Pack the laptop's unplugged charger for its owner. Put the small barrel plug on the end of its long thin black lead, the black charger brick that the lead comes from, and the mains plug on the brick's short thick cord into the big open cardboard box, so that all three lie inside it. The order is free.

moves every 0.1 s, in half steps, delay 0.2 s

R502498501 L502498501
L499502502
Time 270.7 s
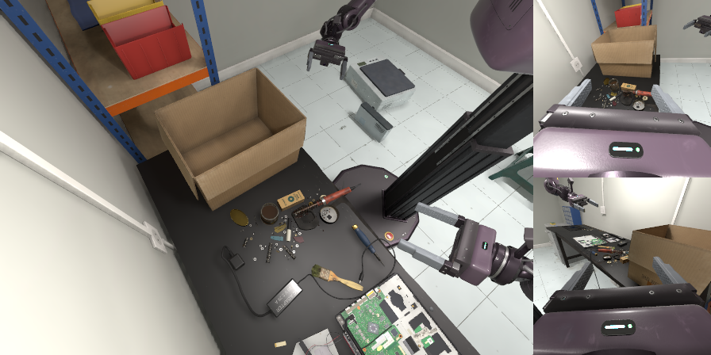C562 R553640426479507402403486520110e625572501 L573621286424529559565524572110e616529254

L495508502501498498494
L485520504500494496500
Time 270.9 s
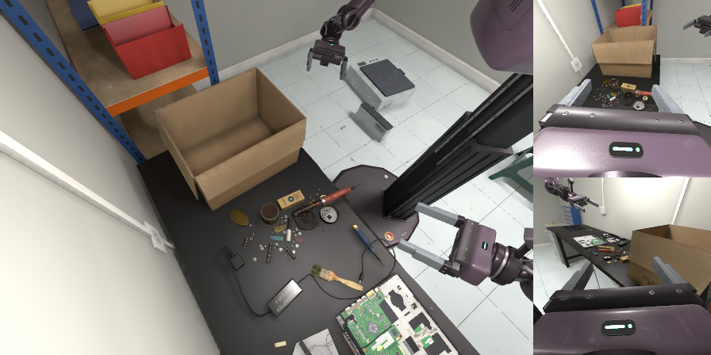C562 R553640426479507402403486520110e625572501 L573621286424529559565524572110e616529254

L475534505501490494485
L465550507503484490500
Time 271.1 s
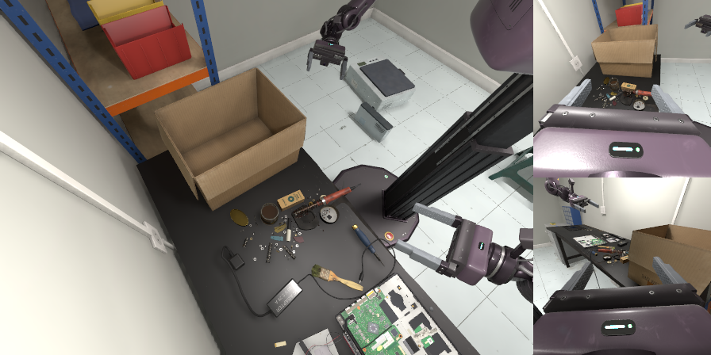C562 R553640426479507402403486520110e625572501 L572623286424530558564523573110e616529254

L454564506503478486475
L451574504504476484500
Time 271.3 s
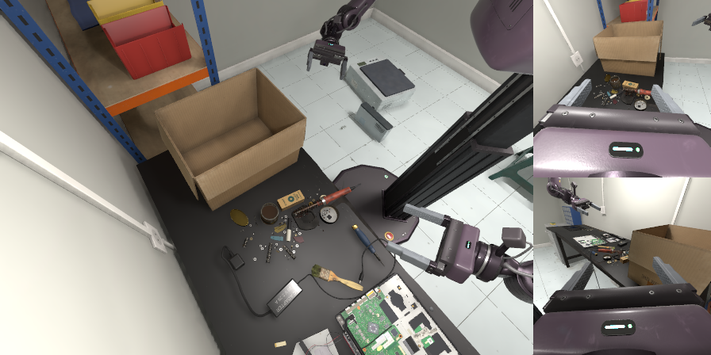C562 R553640426479507402403486520110e625572501 L567629287422532553560519577102e615534254

L453578503503472481487
L459578502504470479500
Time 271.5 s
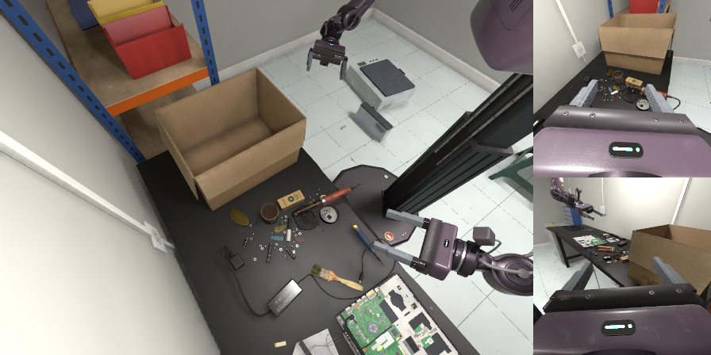C562 R553640426479507402403486520110e625572501 L563635287420535548556516581085e615536254

L470574498504472479490
L478566495504472479500
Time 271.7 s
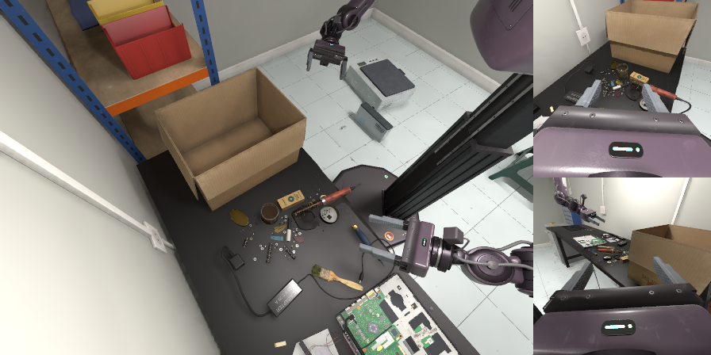C562 R553640426479507402403486520110e625572501 L557644287418540540548511587074e613542254

L486560493504470479493
L492552489504468484500
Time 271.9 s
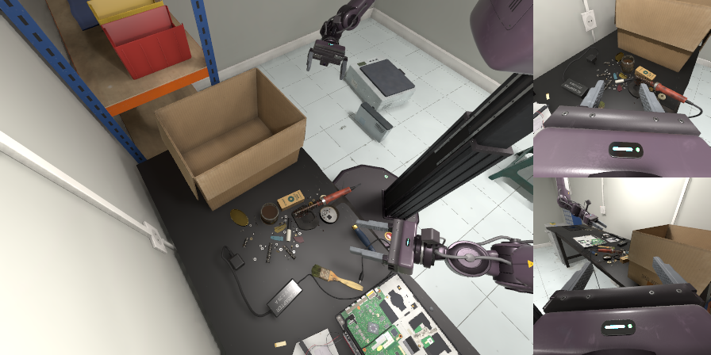C562 R553640426479507402403486520110e625572501 L554653287417546532539506592064e612547254

L499540488501468489496
L504528488501466494500
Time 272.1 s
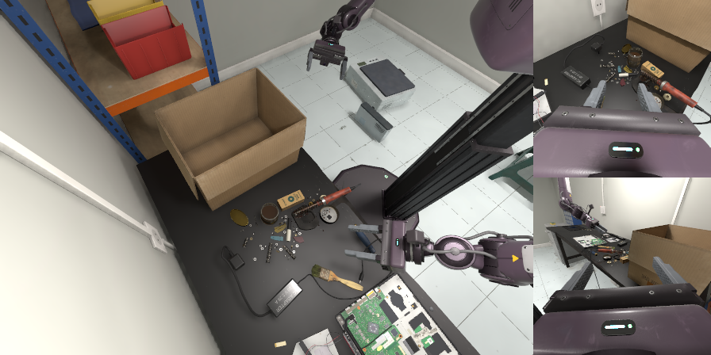C562 R553640426479507402403486520110e625572501 L552659286418552523528501596057e611550255

L505518489500464496497
L505514489499464497500
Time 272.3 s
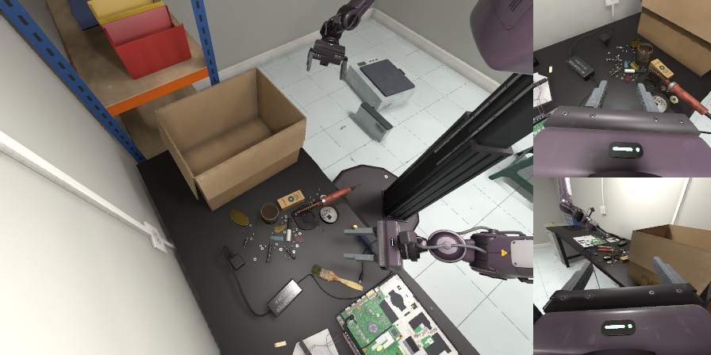C562 R553640426479507402403486520110e625572501 L552664284417555510512500599053e609555256

L506512488500466500496
L508512488500466500500
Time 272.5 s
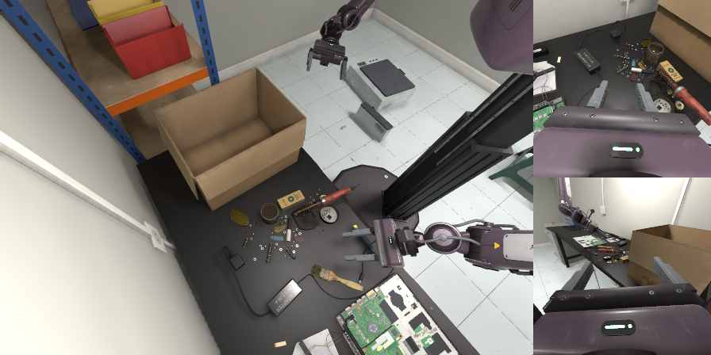C562 R553640426479507402403486520110e625572501 L552665283417556502502500600050e609557256

L510512489500464500497
L511510488500464500500
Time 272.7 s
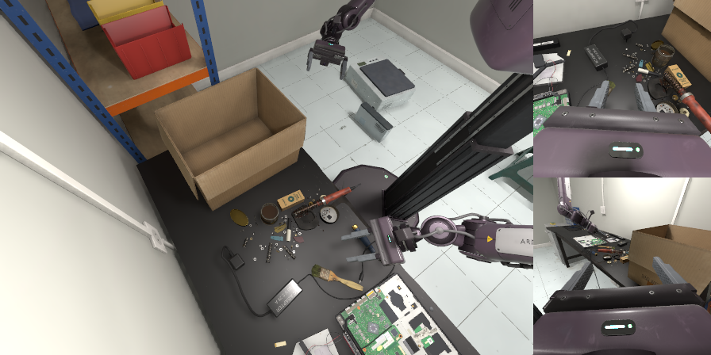C562 R553640426479507402403486520110e625572501 L553667282417556491489500599046e609560257

L513510487500464500496
L516512486500466500500e490532515
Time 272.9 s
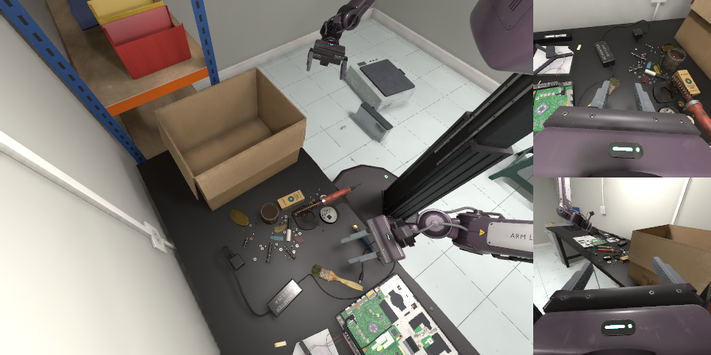C562 R553640426479507402403486520110e625572501 L554669280420556477472499596043e608565259

L518512487498466499497
L519512485498464499500
